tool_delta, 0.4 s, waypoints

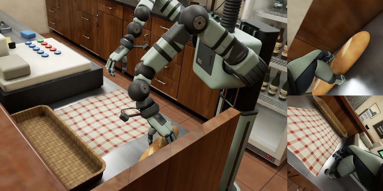R -78 530 1080, 1 100 -1, -76 0 -65, 41, tips 13 12 104, 18 66 105, 3 67 105, -10 67 102. L 93 596 678, 3 100 -1, -85 3 53, 54, tips 13 -7 104, 18 -73 105, 3 -73 105, -11 -74 102. Base. Camera 632, 3 51 86, 100 -7 0

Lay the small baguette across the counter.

R500499500500500500501t499500500i500500500m500500500r500500500 L484553474500500546485t500487500i500508500m500504500r500502500 B500500500
